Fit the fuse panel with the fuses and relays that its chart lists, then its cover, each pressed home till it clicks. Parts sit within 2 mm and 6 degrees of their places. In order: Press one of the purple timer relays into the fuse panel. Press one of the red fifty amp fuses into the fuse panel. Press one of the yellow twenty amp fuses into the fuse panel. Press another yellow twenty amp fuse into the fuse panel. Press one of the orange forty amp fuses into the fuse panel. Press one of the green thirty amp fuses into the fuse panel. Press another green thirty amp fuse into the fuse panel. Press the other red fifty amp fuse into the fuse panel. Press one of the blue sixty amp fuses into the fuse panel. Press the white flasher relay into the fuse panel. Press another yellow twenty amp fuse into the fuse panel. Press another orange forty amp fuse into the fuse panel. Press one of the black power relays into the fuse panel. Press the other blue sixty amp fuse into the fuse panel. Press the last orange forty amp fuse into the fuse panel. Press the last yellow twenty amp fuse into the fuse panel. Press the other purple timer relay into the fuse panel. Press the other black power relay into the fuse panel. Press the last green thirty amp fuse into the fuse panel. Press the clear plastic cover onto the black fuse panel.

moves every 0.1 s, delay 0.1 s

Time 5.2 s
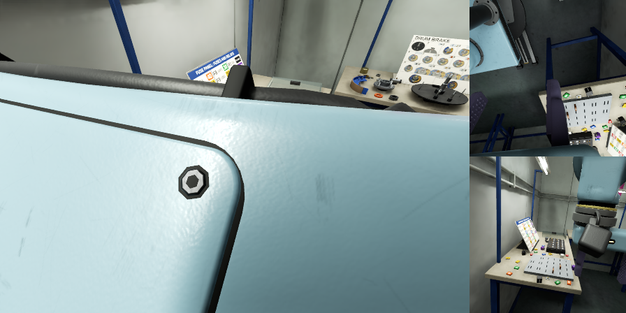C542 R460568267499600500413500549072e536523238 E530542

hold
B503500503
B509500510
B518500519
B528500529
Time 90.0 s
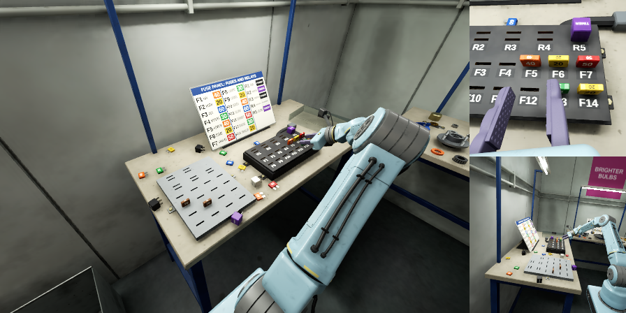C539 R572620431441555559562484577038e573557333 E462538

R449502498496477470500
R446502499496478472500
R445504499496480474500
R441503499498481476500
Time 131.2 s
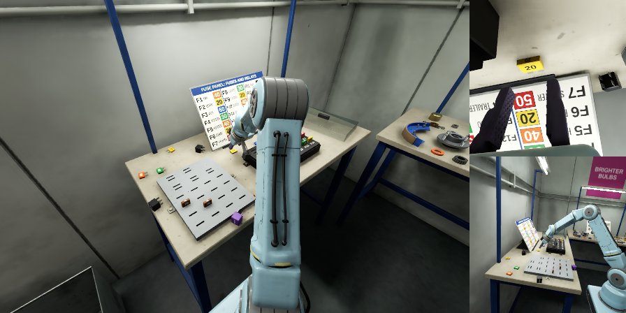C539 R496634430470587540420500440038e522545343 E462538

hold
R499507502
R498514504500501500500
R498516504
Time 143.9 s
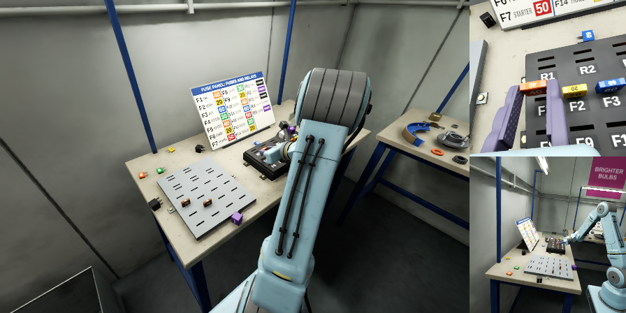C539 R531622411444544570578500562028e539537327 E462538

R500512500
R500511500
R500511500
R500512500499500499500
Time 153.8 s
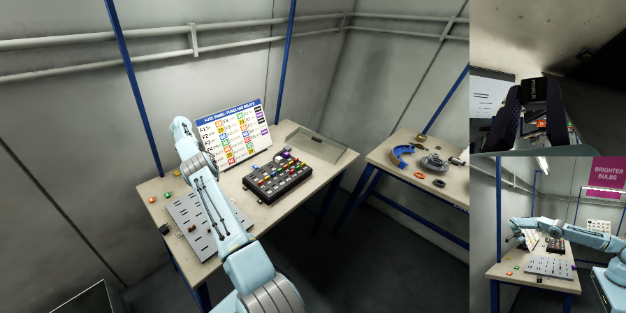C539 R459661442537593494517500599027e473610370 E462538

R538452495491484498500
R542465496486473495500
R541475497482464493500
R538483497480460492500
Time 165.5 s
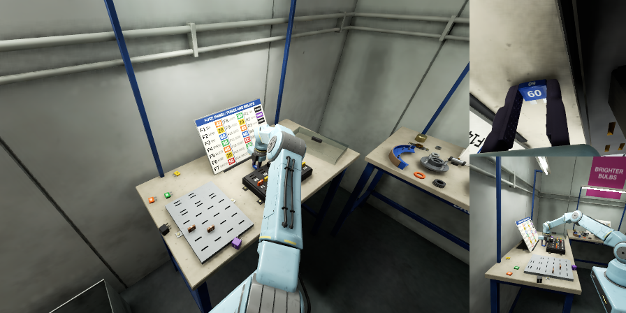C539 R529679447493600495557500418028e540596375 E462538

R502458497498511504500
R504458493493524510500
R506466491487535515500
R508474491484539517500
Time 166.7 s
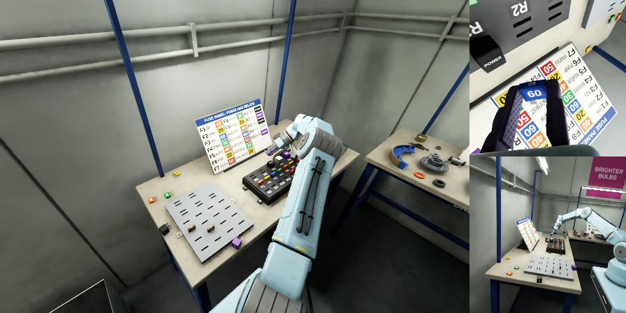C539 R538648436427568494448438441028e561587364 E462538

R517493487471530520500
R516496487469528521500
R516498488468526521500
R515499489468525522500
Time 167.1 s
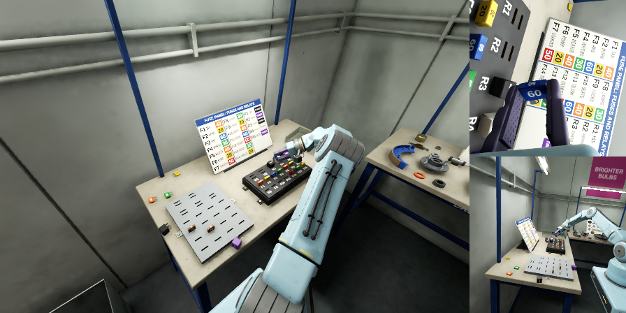C539 R545644431410543508457410501028e571585357 E462538

R515501490467525522500
R514503492468525522500
R513504494468525523500
R512506495469525523500
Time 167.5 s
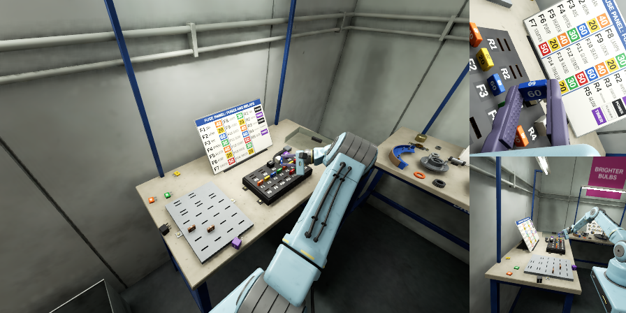C539 R552645427406521529499417555028e576584353 E462538

R513508495470526524500
R513511496471527524500
R513514496472527524500
R511519496476524523500
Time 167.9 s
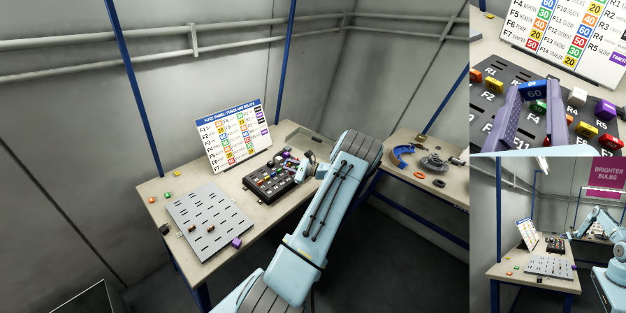C539 R558649424419508559551459576028e576580351 E462538

R509522497480520520500
R506519499488512512500
R502513500495505505500
R501506500
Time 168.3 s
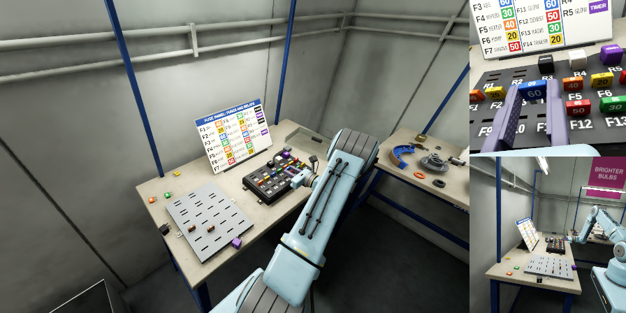C539 R562657423437508577578498563028e574580352 E462538

hold
hold
R499506501
R499512502500500500500
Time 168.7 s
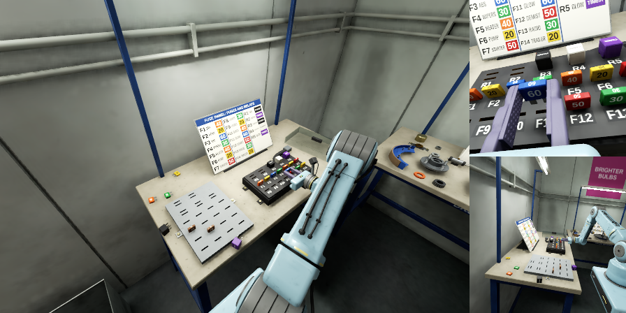C539 R562658423438508578578500562028e574581352 E462538

R499514502
R500512501
R500511500
R500512500
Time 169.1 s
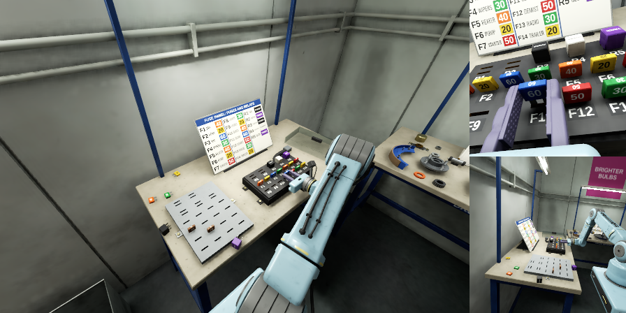C539 R562664424438508578578500562028e576586354 E462538

R500512499499500499500
R499512499498500499500
hold
hold
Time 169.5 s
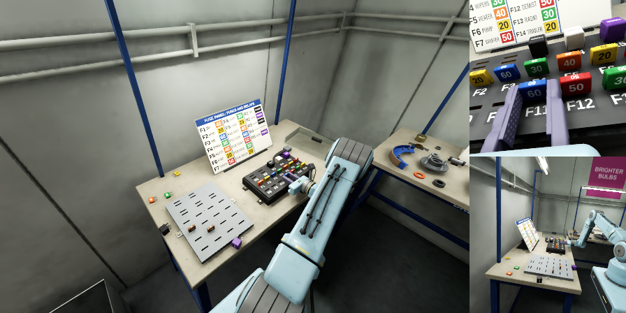C538 R562667424438507578579500562028e577589355 E462538

R499504500
R499500500499499499510
hold
R499499499
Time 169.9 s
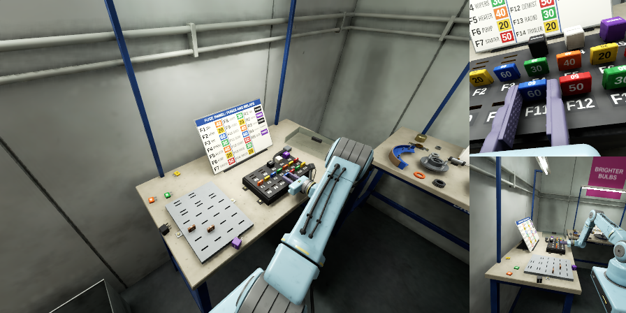C539 R562667424438508578578500562031e576589355 E462538

hold
R500499499
R503495496
R505489491
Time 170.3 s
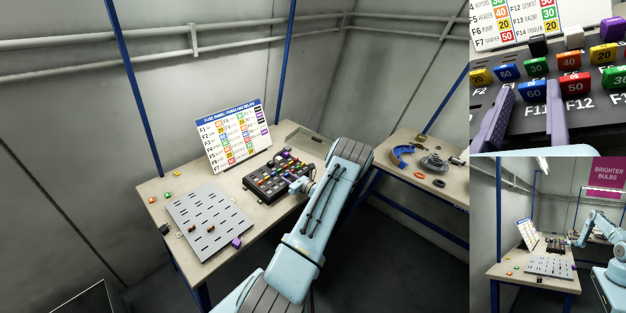C539 R562667424438508578578500562038e576589355 E462538

R502482485498496499500
R492479481494490497500
R469485482488480495500
R447495485483471492500
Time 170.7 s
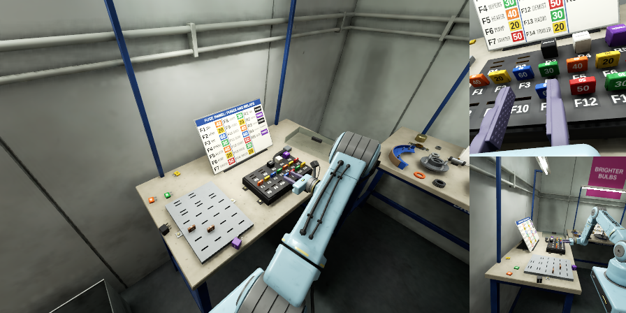C539 R562660418433513573574501568038e575580351 E462538

R438500488480468489500
R438501487479469488500
R438502487478471486500
R438503488478473484500
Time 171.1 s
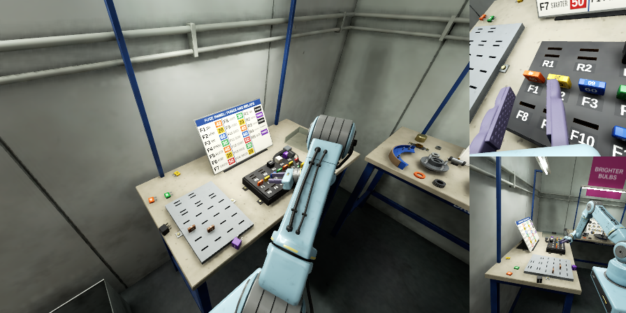C539 R537658411413539531539516591038e557571357 E462538

R437502488480474483500
R437502488482475482500
R438502488484477482500
R437502489486479482500
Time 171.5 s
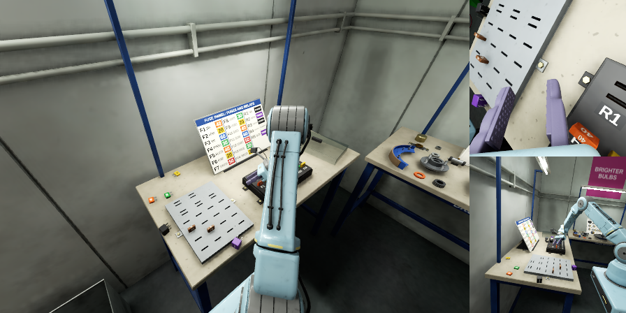C539 R510659406424562482509538592038e531568363 E462538

R438503490490481481500
R437503491494481481500
R438503492498482481500
R439504493501483481500
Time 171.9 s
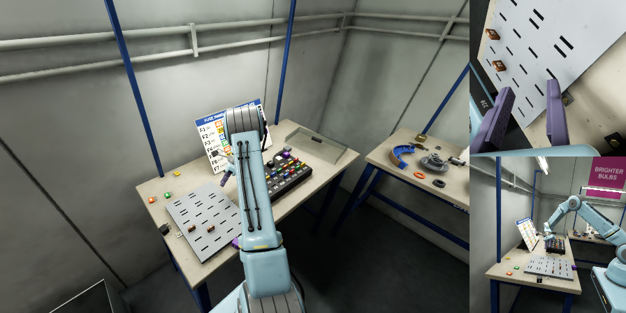C539 R482660401454575452495552585038e503570364 E462538

R438504494505483480500
R438505495509483480500
R438505496513483480500
R440506497516483480500
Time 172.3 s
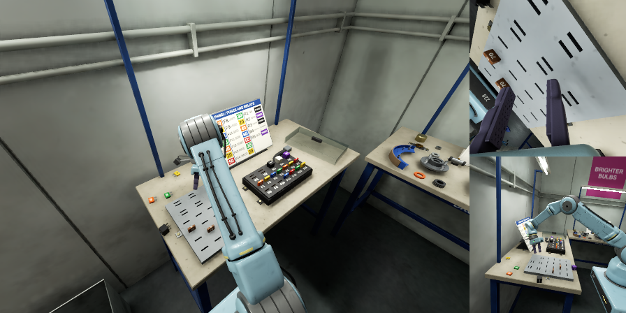C539 R455662398492586450488549586038e475574358 E462538

R439507498519482481500
R440507499521482482500
R441508500524482484500
R442510500525482487500
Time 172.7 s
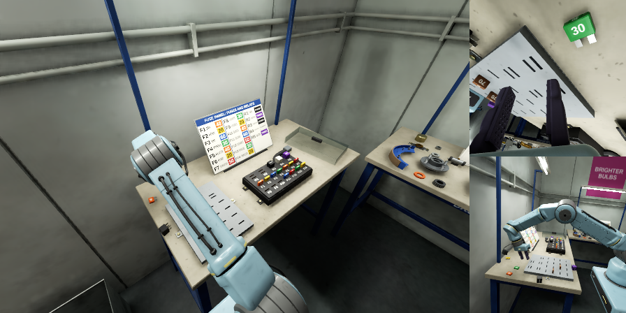C539 R428665397529593478476529593038e450584344 E462538

R450512500522485490500
R461513501518488494500
R477512502511492497500
R491509502505496498500
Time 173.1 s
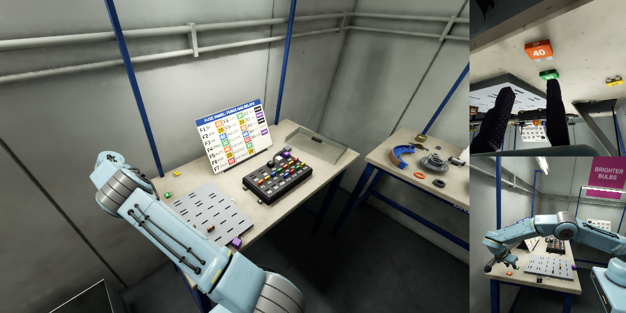C539 R406670397544588517457504590038e434597331 E462538

R498506502
hold
hold
hold
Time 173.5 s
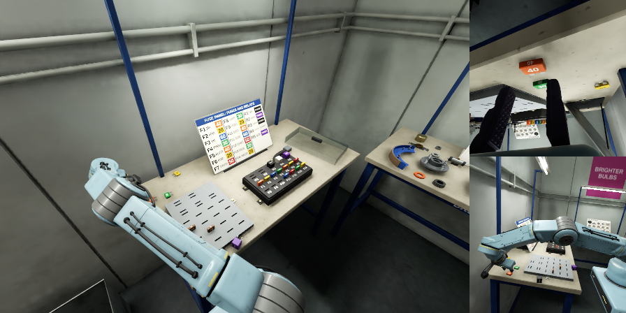C539 R403672398545586523454500589038e432601329 E462538

R502506501500501500500
R503513503
R504516503500501501500
R504514502
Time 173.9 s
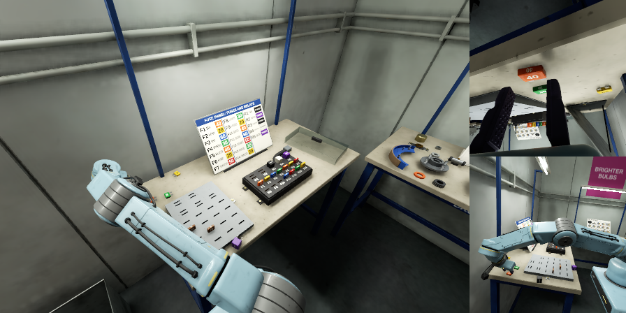C539 R404676398545587522455500589038e432603330 E462538

R503509501
R501506501
R501503500
hold
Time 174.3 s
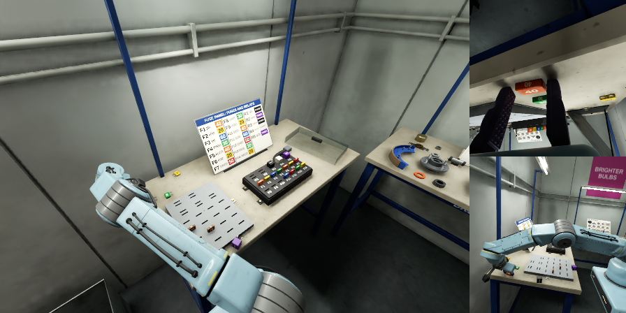C539 R405680399544587522456500590038e432604331 E462538

hold
hold
R500500500500500500462
hold
hold
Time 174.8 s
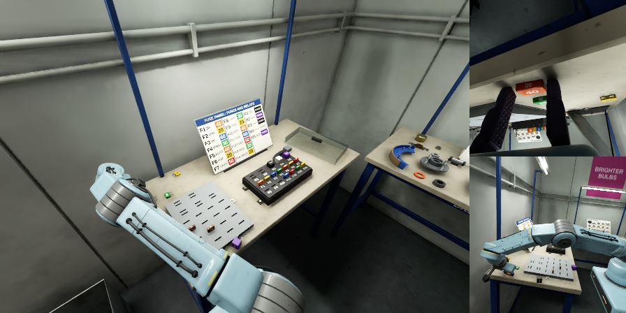C539 R405680399544587522456500590033e432604331 E462538

hold
hold
hold
R500496500
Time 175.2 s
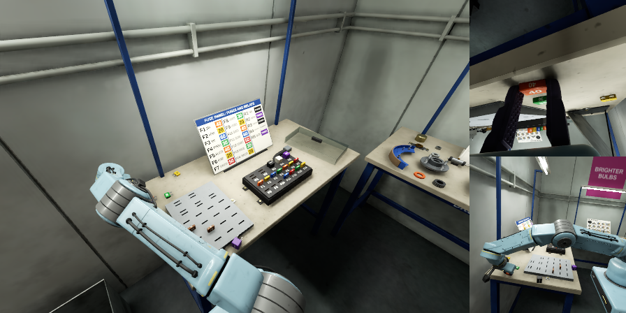C539 R405680399544587522456500590028e432604331 E462538

R500490500
R506481500499503502500
R517473501495507506500
R532470501491511511500e527450514
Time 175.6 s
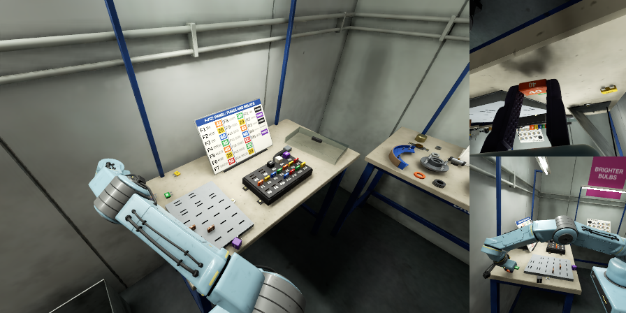C539 R407674399543588519458500591028e433600330 E462538

R546474501488515516500
R553479502487517519500
R556484502487516521500
R557487503488515521500
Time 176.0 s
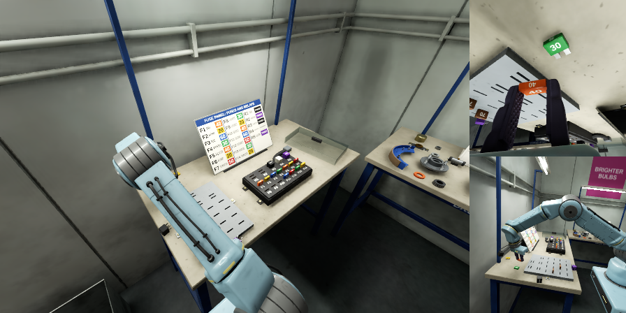C539 R427663399521598496479509597028e448578338 E462538

R558488504490515520500
R560490505493514519500
R561491505495513518500
R561493505496512517500
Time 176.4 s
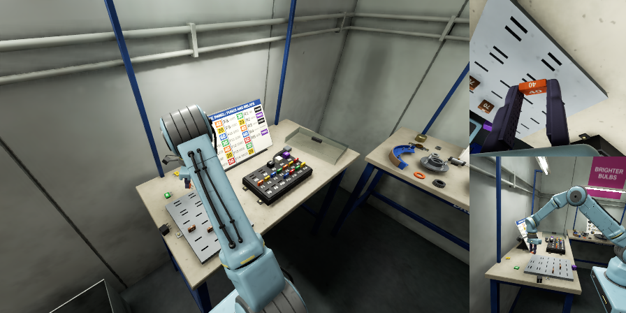C539 R453659401488598482496517598028e474562347 E462538

R561494506498512515500
R563495507500512514500
R562496508502512512500
R562497508505513512500
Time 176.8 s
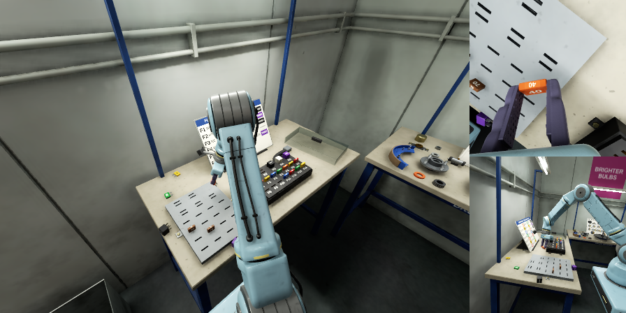C539 R481656404464592485510520598028e498555352 E462538

R563497508507515512500
R562498509510516512500
R561499510512517512500
R561499510514519513500
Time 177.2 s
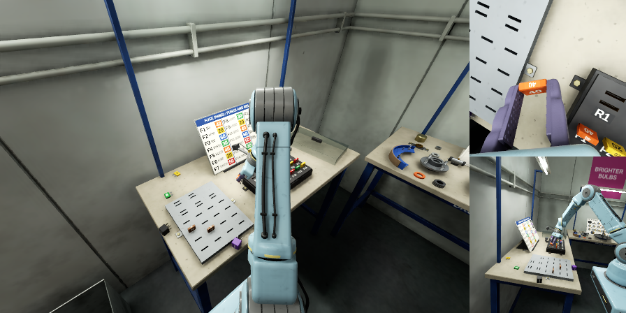C539 R508655408446584507530511595028e521552351 E462538

R561500511515521514500
R561501511515523514500
R561502511515524514500
R555504510514523512500
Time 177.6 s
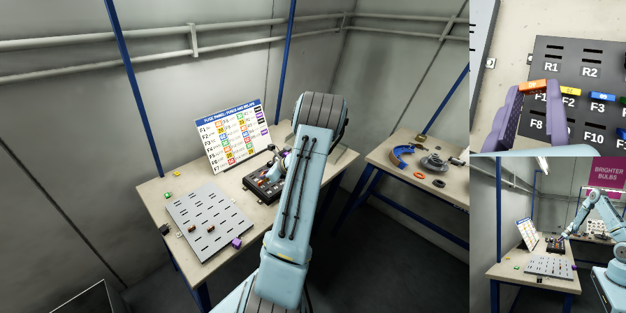C539 R535655413439567543558501581028e545554348 E462538

R546506508511520510500
R532507505508514507500
R517507503504508504500
R507505502501504502500
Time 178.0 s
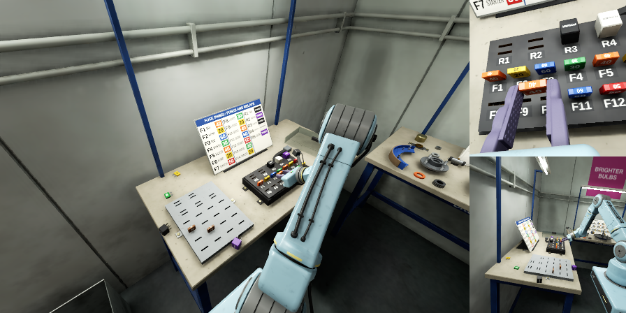C539 R553658416446551567577499563028e561561346 E462538

hold
hold
hold
hold
R500506500
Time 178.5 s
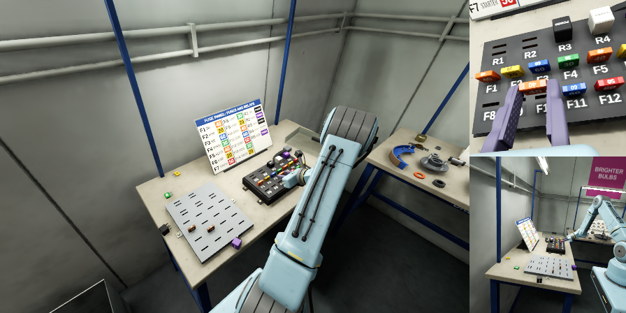C539 R554659416447550568579500562028e563562346 E462538

R500512500499500500500
R500513500
R500512500
R500511500
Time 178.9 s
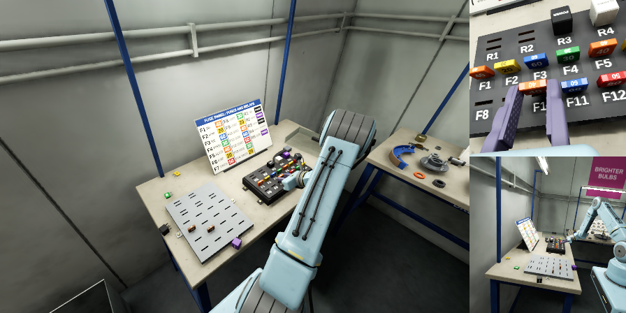C539 R554663416447550568579500562028e564565348 E462538

R500512500
R499512500499500499500
R499512500498500498500
R499511500497500497500
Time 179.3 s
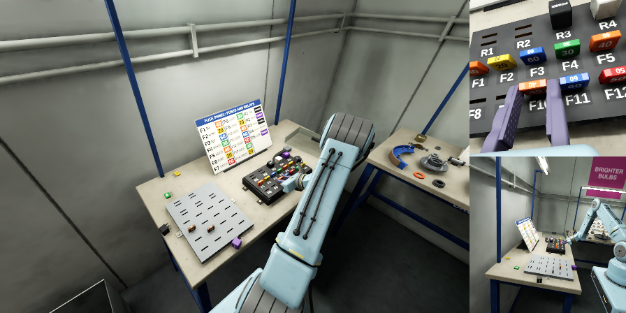C538 R554667417446550568579500562028e565568350 E462538

hold
hold
R499504499499500499500
R500500499500500500510
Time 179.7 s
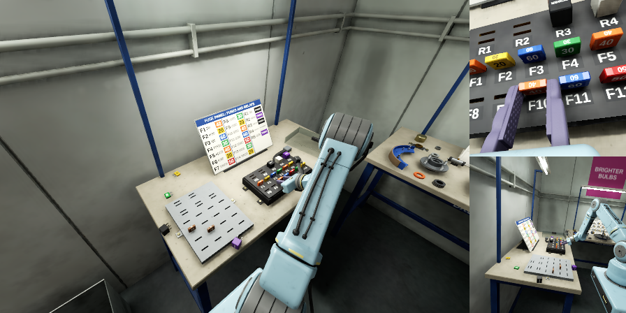C538 R554667417447551568579500562028e565568350 E462538

R500499499
hold
hold
R499498499
